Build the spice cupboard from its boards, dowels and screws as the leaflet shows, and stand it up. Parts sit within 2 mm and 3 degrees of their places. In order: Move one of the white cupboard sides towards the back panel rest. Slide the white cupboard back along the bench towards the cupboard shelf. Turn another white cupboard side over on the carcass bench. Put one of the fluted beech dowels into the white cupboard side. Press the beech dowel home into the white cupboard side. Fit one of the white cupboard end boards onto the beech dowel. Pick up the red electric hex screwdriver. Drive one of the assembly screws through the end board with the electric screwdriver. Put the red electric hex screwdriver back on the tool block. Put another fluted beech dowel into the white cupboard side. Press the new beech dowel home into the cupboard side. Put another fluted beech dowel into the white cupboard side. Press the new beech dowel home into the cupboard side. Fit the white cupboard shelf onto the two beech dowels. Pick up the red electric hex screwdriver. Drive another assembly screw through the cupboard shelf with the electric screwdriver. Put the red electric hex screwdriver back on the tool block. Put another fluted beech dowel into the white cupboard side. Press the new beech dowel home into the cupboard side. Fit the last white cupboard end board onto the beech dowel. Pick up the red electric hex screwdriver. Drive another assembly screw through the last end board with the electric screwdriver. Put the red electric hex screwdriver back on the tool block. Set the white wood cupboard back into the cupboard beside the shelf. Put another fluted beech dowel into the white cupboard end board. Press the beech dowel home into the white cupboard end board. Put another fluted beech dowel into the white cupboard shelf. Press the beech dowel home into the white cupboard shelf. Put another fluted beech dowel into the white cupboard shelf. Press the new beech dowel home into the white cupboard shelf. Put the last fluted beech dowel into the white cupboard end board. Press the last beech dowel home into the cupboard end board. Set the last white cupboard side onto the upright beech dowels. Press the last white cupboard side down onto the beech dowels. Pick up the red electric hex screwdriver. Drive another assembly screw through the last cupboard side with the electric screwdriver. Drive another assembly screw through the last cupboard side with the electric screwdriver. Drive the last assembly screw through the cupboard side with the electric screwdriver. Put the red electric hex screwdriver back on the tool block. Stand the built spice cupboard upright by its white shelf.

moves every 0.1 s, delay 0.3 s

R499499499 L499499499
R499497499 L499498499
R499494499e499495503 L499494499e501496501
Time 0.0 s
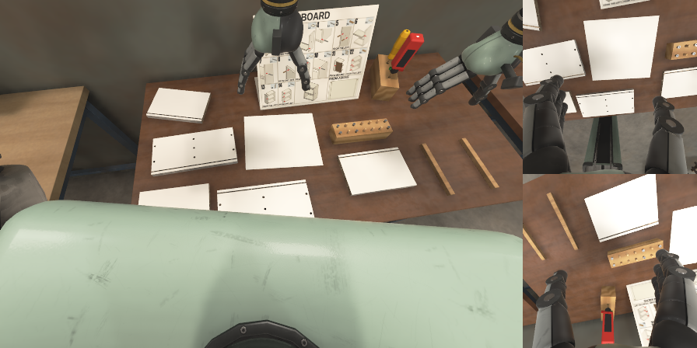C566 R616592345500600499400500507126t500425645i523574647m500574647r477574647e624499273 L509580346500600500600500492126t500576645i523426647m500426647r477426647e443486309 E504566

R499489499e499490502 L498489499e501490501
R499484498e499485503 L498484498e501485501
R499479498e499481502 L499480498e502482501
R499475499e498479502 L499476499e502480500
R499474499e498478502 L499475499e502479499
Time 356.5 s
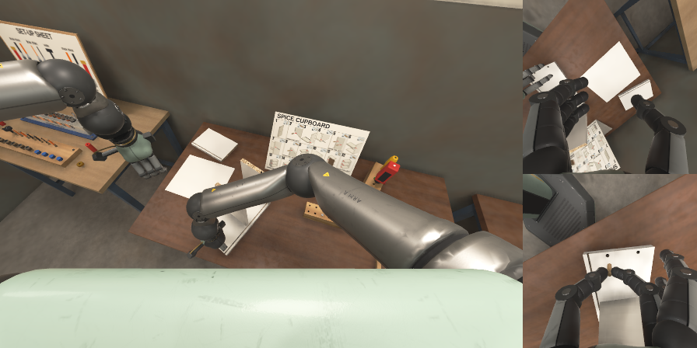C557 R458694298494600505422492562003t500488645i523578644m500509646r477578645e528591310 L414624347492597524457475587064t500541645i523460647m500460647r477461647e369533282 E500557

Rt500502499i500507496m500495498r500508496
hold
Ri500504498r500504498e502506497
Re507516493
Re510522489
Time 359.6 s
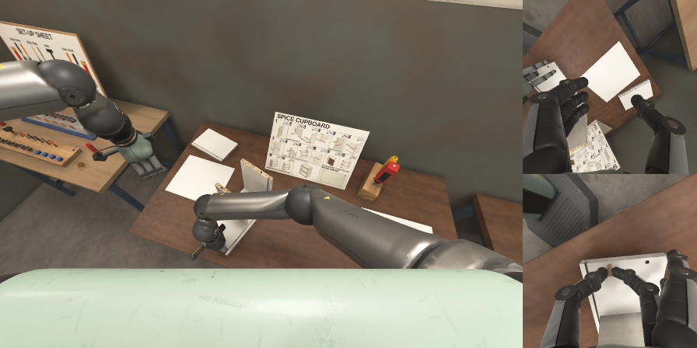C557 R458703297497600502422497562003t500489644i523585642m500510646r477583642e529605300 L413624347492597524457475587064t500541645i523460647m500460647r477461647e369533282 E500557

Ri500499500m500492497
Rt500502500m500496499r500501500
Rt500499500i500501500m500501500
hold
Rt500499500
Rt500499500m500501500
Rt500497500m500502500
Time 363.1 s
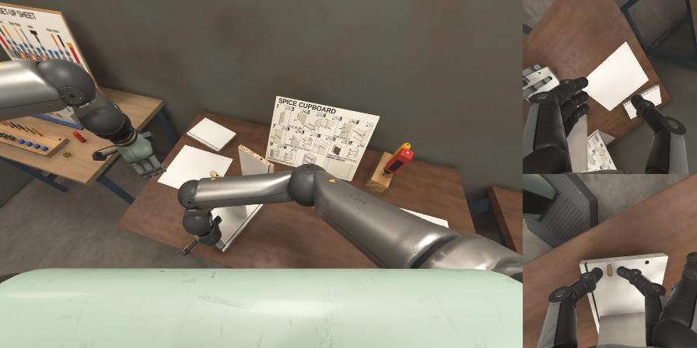C558 R458681297497600502422496562020t500480645i523602629m500518647r477600631e530596307 L413624347492597524457475587064t500541645i523460647m500460647r477461647e369533282 E500557

hold
hold
Rm500499500r500502498
Rt500504499i500498502m500494498r500501499
Rt500501500i500501500m500499500r500503498
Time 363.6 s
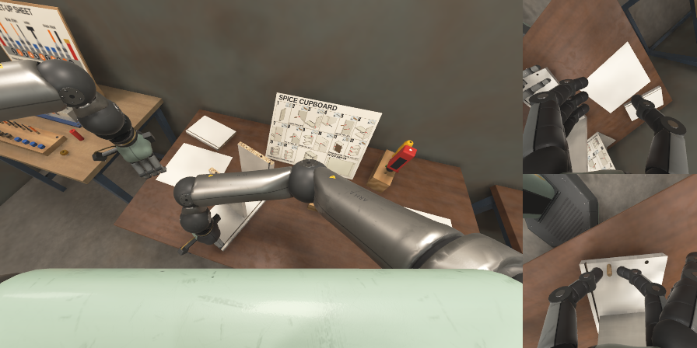C557 R458678297497600502422497562020t500480645i523602629m500518647r477600631e529594309 L413624347492597524457475587064t500541645i523460647m500460647r477461647e369533282 E500557

Rt500502499i500499500m500498499
R501496499499500500500t500504499i500498501m500494498r500501499e497495503
R500491499498500499500t500500501i500500499m500500501r500502498e493486506
R500487500498500498500t500502499i500502498m500496499r500499501e490481507
R500487500499500498500t500499501i500502498m500504502r500501499e490481506
R500491500499500498500m500503501e493486504
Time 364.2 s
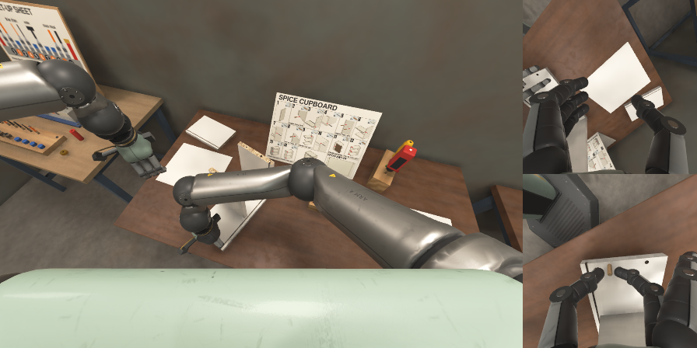C557 R458677297498600501422498562012t500483644i523598633m500513645r477601630e529593309 L413624347492597524457475587064t500541645i523460647m500460647r477461647e369533282 E500557

hold
R501498499 L502499499
hold
hold
R500500500t500504500i500507494m500496500
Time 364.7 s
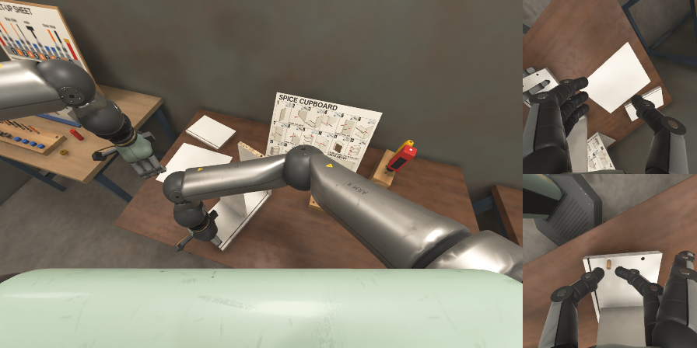C557 R457673297501600499422501562015t500483645i523596635m500516647r477602629e526585312 L413624347492597524457475587064t500541645i523460647m500460647r477461647e369533282 E500557

R498500501t500505500m500495500e496494501
R498500502t500505500m500495500e495491502
R498500502t500505500m500495500e496491502
R499503500t500505500m500495500e496494500
R500506499t500505500m500495500e496495500
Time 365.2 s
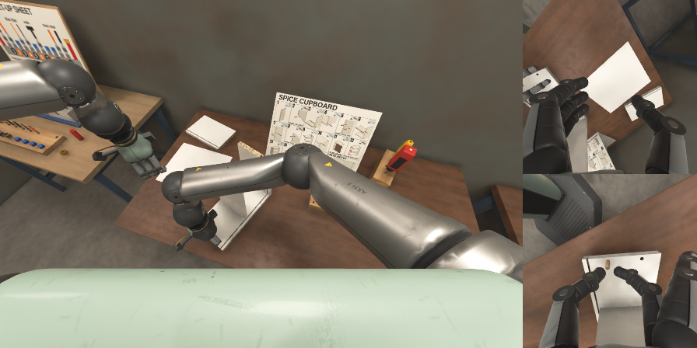C557 R456673298501600499422501562009t500485645i523599632m500513647r477602629e525584312 L413624347492597524457475587064t500541645i523460647m500460647r477461647e369533282 E500557

R500508499t500505500m500495500e498496500
R501509500t500504498m500493497e497499499
R500511500t500505498i500500499m500492496r500497502e498502498
R500513501t500505498i500499500r500496503
R500511501r500496503
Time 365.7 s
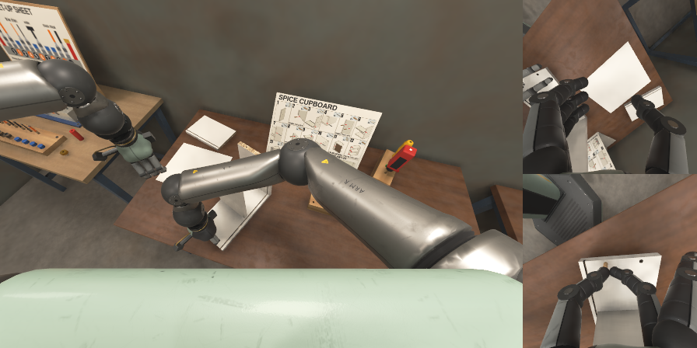C557 R456676298501600499422502562000t500491645i523601631m500507647r477602629e522581313 L413624347492597524457475587064t500541645i523460647m500460647r477461647e369533282 E500557

Rr500498502
Rt500504499i500503497
Rt500503499m500494497r500499501
Rr500499501
Rr500499501
R500507501t500503500i500504497m500495498
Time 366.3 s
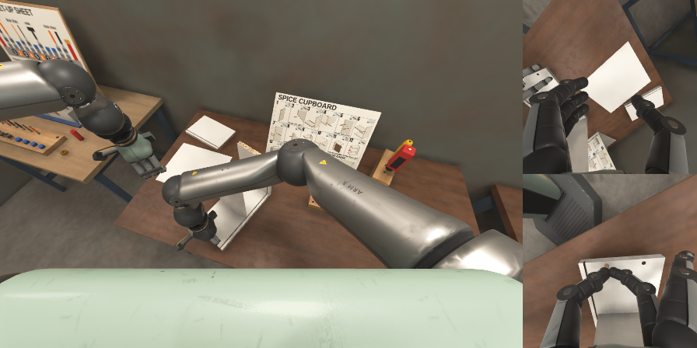C557 R456677298502600498421502562000t500492643i523595635m500505646r477598633e521581313 L413624347492597524457475587064t500541645i523460647m500460647r477461647e368533283 E500557

R499498501t500499500m500500499r500501499
R499486501t500493502m500509501r500503497e501487505
R500472500t500489501i500504496m500514501r500505496e499471510
R501461498i500504496m500513501e498463511
R501450497500499501500e497453511
R501442498e497444509
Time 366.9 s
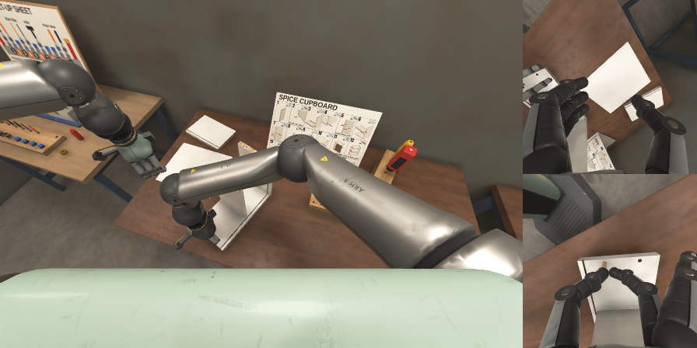C558 R456673298501600499422502562003t500488644i523598633m500508646r477599632e522579313 L413624347492597524457475587064t500541645i523460647m500460647r477461647e369533282 E500557

R501439499i500506494e498435505
R501438499t500500501m500500501e499432500
R502437499i500504496m500499500e503434496
R505439501t500501500i500504496m500499500e508442494
R519445508e522451498
